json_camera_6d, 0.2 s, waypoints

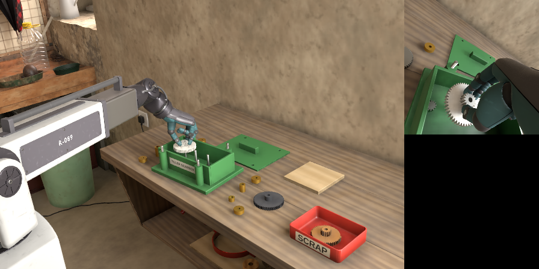R -60 22 1494, 8 90 43, 91 -24 34, 14, tips 13 34 121, 23 62 122, 7 63 123, -8 28 64, -17 31 57. Base. Camera 743, -7 -90 -42
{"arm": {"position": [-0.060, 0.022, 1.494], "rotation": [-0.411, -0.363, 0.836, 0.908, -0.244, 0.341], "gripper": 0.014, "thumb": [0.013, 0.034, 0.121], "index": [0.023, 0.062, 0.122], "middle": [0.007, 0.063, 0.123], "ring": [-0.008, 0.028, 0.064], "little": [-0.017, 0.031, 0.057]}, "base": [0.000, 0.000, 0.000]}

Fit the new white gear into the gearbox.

{"arm": {"position": [-0.059, 0.027, 1.496], "rotation": [-0.412, -0.363, 0.836, 0.908, -0.244, 0.341], "gripper": 0.000, "thumb": [0.017, 0.053, 0.113], "index": [0.022, 0.052, 0.119], "middle": [0.006, 0.053, 0.118], "ring": [-0.008, 0.028, 0.063], "little": [-0.017, 0.031, 0.058]}, "base": [0.000, 0.000, 0.000]}
